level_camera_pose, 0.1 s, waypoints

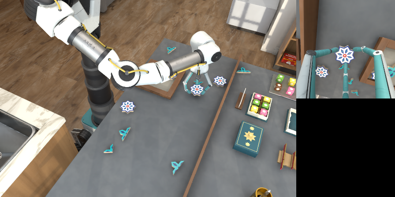R 244 923 811, 8 100 0, -75 6 65, 60, tips 0 -34 199, 31 18 199, -35 20 199. Base. Camera 967, 0 78 63, 100 0 0
R561731453508600500425506565060t500500500i500500500m500500500 B500500500

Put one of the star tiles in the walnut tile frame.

R552723455533594501429525566046t500505499i493498499m511493498
